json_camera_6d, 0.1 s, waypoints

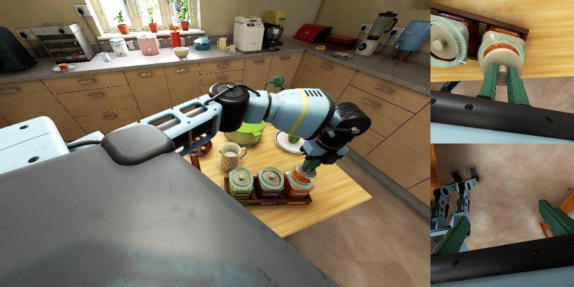R 503 337 48, -15 80 58, 74 48 -46, 110. L 336 86 517, 0 70 71, 100 -3 3, 17. Base. Head 42 46. Camera 620, 0 -69 -72
{"right": {"position": [0.503, 0.337, 0.048], "rotation": [0.650, -0.364, 0.667, 0.745, 0.479, -0.465], "gripper": 0.110}, "left": {"position": [0.336, 0.086, 0.517], "rotation": [-0.039, -0.712, 0.701, 0.999, -0.026, 0.030], "gripper": 0.017}, "base": [0.000, 0.000, 0.000], "head": [0.732, 0.804]}

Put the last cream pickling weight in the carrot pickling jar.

{"right": {"position": [0.503, 0.336, 0.048], "rotation": [0.652, -0.377, 0.658, 0.745, 0.480, -0.464], "gripper": 0.110}, "left": {"position": [0.336, 0.086, 0.516], "rotation": [-0.044, -0.713, 0.699, 0.999, -0.031, 0.031], "gripper": 0.011}, "base": [0.000, 0.000, 0.000], "head": [0.715, 0.804]}
